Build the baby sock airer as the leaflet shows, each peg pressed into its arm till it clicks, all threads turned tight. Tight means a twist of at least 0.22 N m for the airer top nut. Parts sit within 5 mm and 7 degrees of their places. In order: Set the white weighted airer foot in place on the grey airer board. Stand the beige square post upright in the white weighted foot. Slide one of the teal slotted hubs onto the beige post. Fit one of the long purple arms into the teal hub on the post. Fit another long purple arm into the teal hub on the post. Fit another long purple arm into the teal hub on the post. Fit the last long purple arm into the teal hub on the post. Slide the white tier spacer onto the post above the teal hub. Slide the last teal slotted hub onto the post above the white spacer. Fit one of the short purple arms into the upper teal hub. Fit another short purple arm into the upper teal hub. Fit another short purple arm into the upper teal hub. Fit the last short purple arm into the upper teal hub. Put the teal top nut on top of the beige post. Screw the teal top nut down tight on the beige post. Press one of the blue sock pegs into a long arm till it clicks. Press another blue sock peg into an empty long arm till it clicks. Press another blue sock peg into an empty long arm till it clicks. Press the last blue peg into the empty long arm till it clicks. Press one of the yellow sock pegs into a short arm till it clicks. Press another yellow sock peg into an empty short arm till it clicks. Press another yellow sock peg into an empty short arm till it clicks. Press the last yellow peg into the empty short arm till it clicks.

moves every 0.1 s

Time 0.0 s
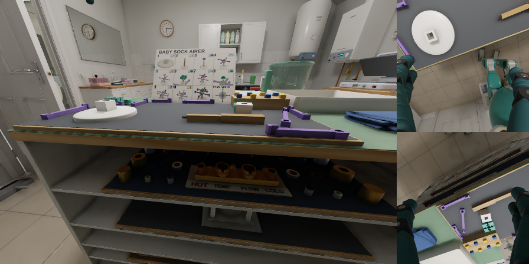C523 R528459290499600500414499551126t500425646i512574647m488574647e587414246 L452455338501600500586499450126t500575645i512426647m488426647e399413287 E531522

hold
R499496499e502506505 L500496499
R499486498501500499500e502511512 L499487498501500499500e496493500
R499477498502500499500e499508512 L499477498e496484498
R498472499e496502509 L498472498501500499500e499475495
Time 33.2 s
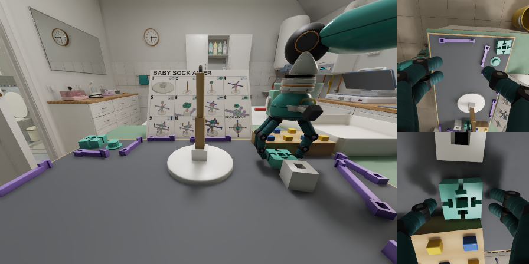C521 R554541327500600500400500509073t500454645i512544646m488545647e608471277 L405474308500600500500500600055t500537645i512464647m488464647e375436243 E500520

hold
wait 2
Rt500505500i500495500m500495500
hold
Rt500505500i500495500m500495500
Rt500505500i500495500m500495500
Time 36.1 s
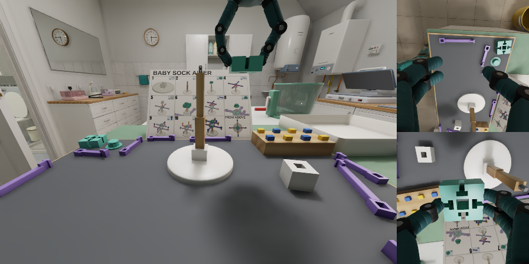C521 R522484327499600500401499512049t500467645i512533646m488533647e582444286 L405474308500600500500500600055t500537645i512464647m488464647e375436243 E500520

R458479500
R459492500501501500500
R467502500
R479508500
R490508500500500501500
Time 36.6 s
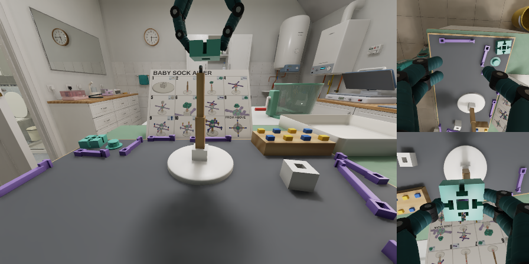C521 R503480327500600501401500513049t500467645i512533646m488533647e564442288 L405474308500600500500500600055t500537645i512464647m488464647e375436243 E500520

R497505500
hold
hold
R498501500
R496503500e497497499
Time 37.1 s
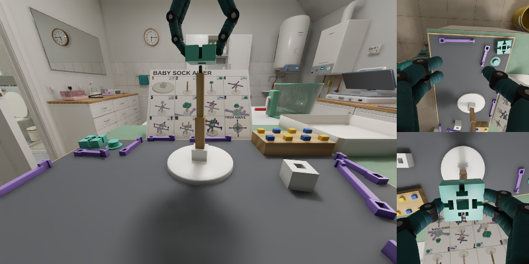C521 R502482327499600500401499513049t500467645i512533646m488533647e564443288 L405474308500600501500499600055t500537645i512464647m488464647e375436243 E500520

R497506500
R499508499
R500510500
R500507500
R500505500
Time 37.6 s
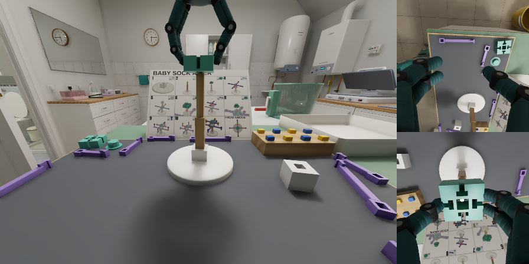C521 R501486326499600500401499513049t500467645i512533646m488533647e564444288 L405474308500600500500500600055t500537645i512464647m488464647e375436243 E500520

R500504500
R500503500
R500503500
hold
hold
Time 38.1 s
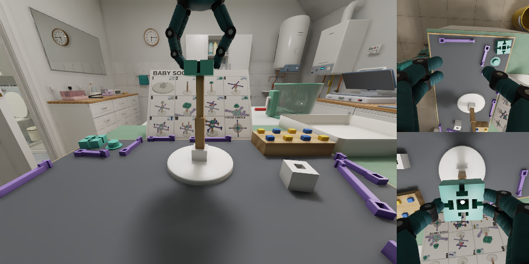C521 R501488327499600500401499513049t500467645i512533646m488533647e564445289 L405474308500600501500499600055t500537645i512464647m488464647e375436243 E500520

R500500500
hold
R500502500
R500510500
R500520500
R500527500
R500529500
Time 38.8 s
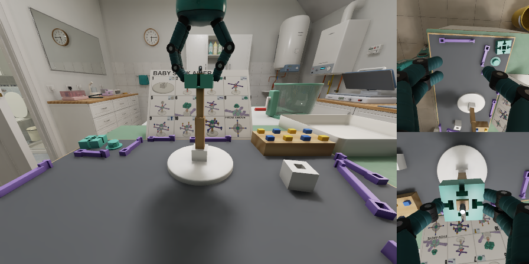C521 R501494327499600500401499513049t500467645i512533646m488533647e566449290 L405474308500600501500499600055t500537645i512464647m488464647e375436243 E500520

R500530499
R500529499
R500524500
R500518500e502506501
R500509500
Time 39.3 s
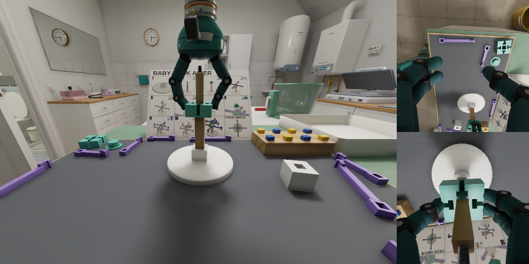C521 R501509327499600500401499513049t500467645i512533646m488533647e567456291 L405474308500600501500499600055t500537645i512464647m488464647e375436243 E500520

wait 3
R500501500t500513497i500489498m500489498
Rt500499500i500499500m500499500
Rt500499500i500501500m500501500
Rt500498500i500503500m500503500
Rt500497500i500504500m500504500
Rt500493500i500508500m500508500
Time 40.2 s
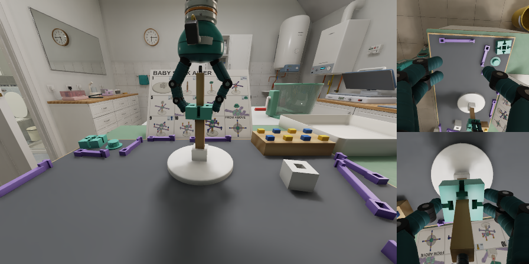C521 R501510327499600500401499514055t500463645i512536646m488536647e567456291 L405474308500600500500500600055t500537645i512464647m488464647e375436243 E500520

Rt500492500
Rt500495500
hold
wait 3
R500499500
hold
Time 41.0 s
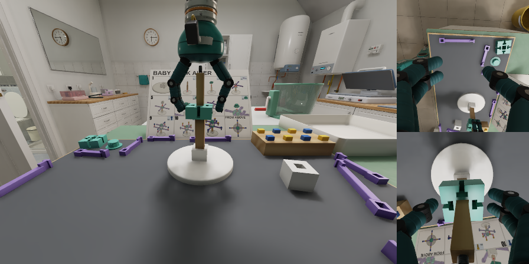C521 R501510327499600500401499514069t500456645i512542646m488542647e567456291 L405474308500600501500499600055t500537645i512464647m488464647e375436243 E500520

R501493497500498500500
R503483493500496500500
R507477481500490500500
R514478465500481500500
R519480454500474499500
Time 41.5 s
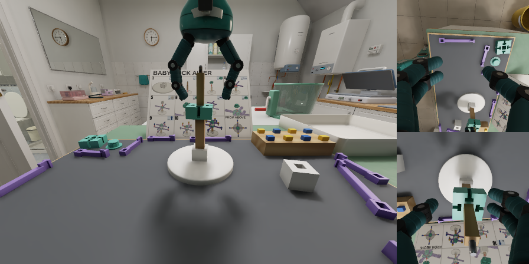C521 R505501318499600501400499497069t500456645i512543646m488542647e574452289 L405474308500600501500500600055t500537645i512464647m488464647e375436243 E500520

R520482450500472499500e531488490
R523487451500471500500
R529495454499469500500
R537508462499469499500
R543520473499471499500
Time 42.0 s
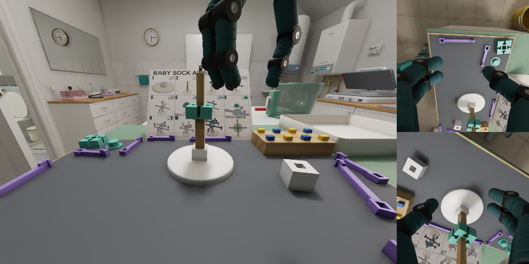C521 R519497294499600502416500445069t500456645i512543646m488542647e593450283 L405474308500600501500499600055t500537645i512464647m488464647e375436243 E500520

R546528481498473499500
R546530483499473499500
R545530483499473499500e543513469
R545530483499474500500
R546530484500474500500
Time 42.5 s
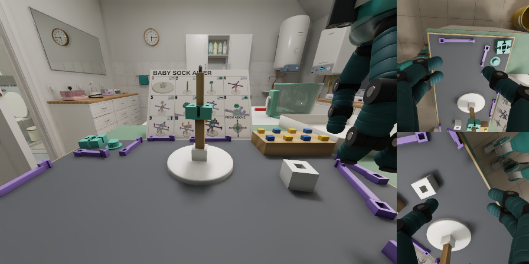C521 R544513284499600500454500411069t500456645i512543646m488542647e617458268 L405474308500600501500499600055t500537645i512464647m488464647e375436243 E500520

R546530484500473499500
R543528485500474499500
R539527486499477500500
R530524489500483500500
R518522493500489499500
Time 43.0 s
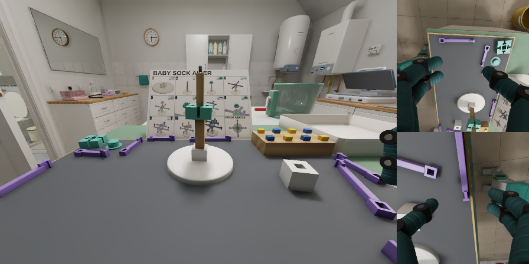C521 R566528276499600500495500400069t500456645i512543646m488542647e633460245 L405474308500600501500499600055t500537645i512464647m488464647e375436243 E500520

R508516497500494499500
hold
R500501501
hold
R500500500
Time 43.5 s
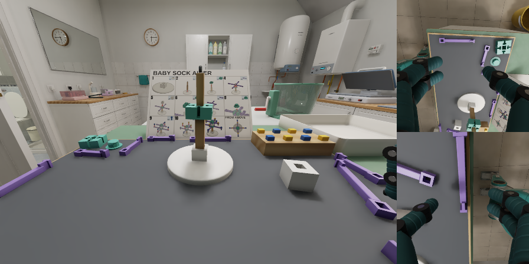C521 R568533276500600500500500400069t500456645i512543646m488542647e634461244 L405474308500600501500499600055t500537645i512464647m488464647e375436243 E500520

R500507500t500509500i500491500m500492500
R500520501501501501500t500512500i500488500m500488500
R499527500t500512500i500488500m500488500
R500525500t500512500i500488500m500488500
R500517500t500502500i500499500m500499500
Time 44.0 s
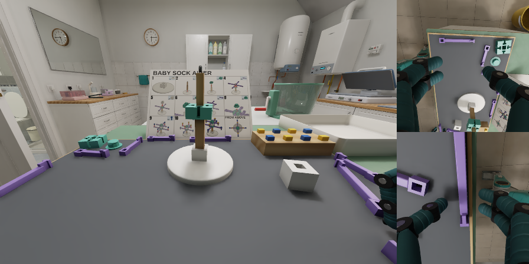C521 R568543276500600501499501400039t500472645i512528646m488528647e634466245 L405474308500600500500500600055t500537645i512464647m488464647e375436243 E500520

Rt500507499i500495499m500494499
Rt500503500i500497500m500496500
R500500500t500504500i500496500m500495500
Rt500503501i500496501m500496501
Rt500504499i500498499m500497499
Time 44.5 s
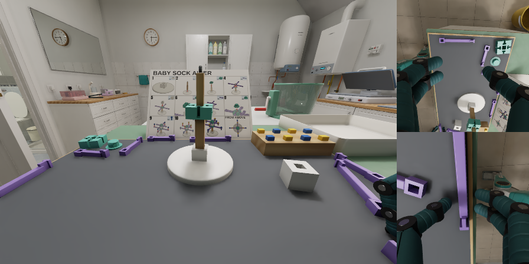C521 R568544276500600501499501400030t500476645i512524647m488523647e634467245 L405474308500600501500499600055t500537645i512464647m488464647e375436243 E500520

Rt500512496i500491498m500490497
Rt500504500i500495500m500495500
Rt500502502i500497501m500497501
Rt500500502i500498501m500498501
Rt500503501i500496501m500496501
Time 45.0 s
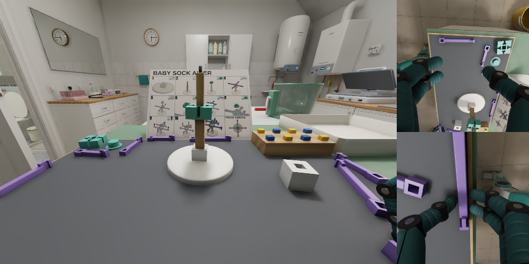C521 R568544276500600501499501400017t500483645i512518646m488517646e634467245 L405474308500600501500499600055t500537645i512464647m488464647e375436243 E500520

Rt500505500i500496500m500495500
Rt500505500i500495500m500495500
Rt500505500i500495500m500494500
Rt500501500i500495500m500499500
Rt500503499i500498499m500497499
Rt500512495i500492497m500490496
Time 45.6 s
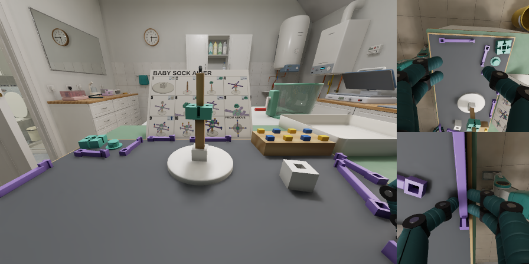C521 R568544276500600501499501400009t500487646i512513647m488513647e634467245 L405474308500600501500499600055t500537645i512464647m488464647e375436243 E500520

Rt500521489i500486493m500484492
Rt500524487i500482492m500481491
R500494500m500481491
R500482500i500482492
R494472507e496486505
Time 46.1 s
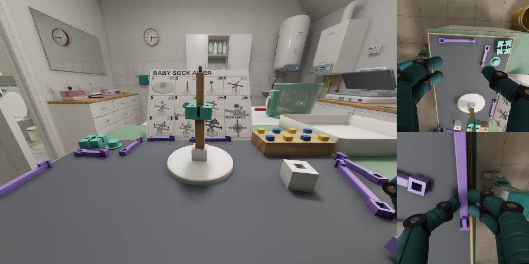C521 R568541276500600501499501400006t500489645i512512646m488512646e634465244 L405474308500600500500500600055t500537645i512464647m488464647e375436243 E500520

R483468517499501500500
R474470526498502500500
R468474532498503500500
R466476534498503500500
R465477534499503500500
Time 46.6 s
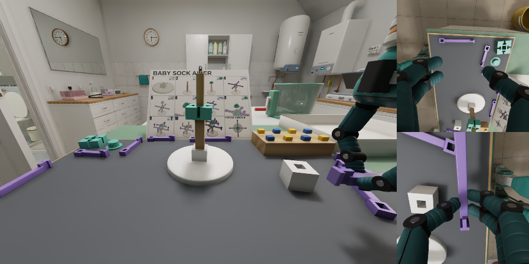C521 R554525290499600498496498400006t500489645i512512646m488512646e623465262 L405474308500600500500500600055t500537645i512464647m488464647e375436243 E500520

R465478534499502500500
R465479534499502499500
R465479534499503499500
R465478534499503500500e460491528
R465478534499503500500e459489525
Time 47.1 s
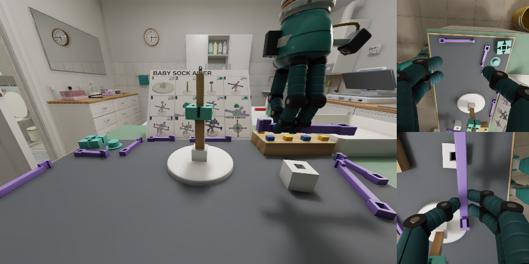C521 R535513308500600495491495401006t500489645i512512646m488512646e602463280 L405474308500600500500500600055t500537645i512464647m488464647e375436243 E500520

R465478534499502500500e457490522
R468480531499502500500e458491518
R471483528500502500500e462491513
R478491522500502500500
R486499514
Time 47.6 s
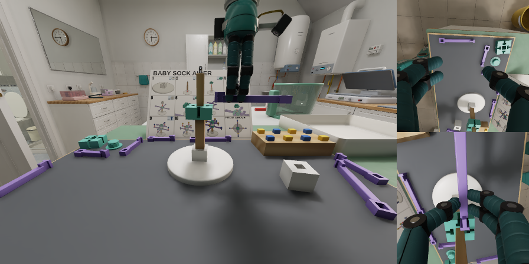C521 R518504324500600493487493401006t500489645i512512646m488512646e581458289 L405474308500600501500499600055t500537645i512464647m488464647e375436243 E500520

R493504507
R497503503
hold
hold
R499500499501500500500
